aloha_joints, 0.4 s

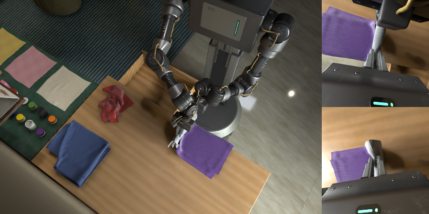R joints 69 -5 -85 62 -75 -42 -27, 597 22 954, 37 -3 -93, -7 -100 0, 10. L joints 17 -5 -27 105 -76 -99 97, 483 32 952, 53 -4 -85, -7 -100 0, 9. Torso joints 894. Base. Camera 1168 274 2482, -39 -24 -89, -49 87 -3
[0.291, -0.080, -0.466, 1.832, -1.324, -1.730, 1.695, 0.08, 1.200, -0.085, -1.482, 1.075, -1.310, -0.731, -0.471, 0.09, 0.894, 0.000, 0.000, 0.000]

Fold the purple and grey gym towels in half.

[0.289, -0.091, -0.467, 1.827, -1.318, -1.759, 1.687, 0.05, 1.197, -0.070, -1.476, 1.097, -1.296, -0.725, -0.481, 0.05, 0.894, 0.000, 0.000, 0.000]
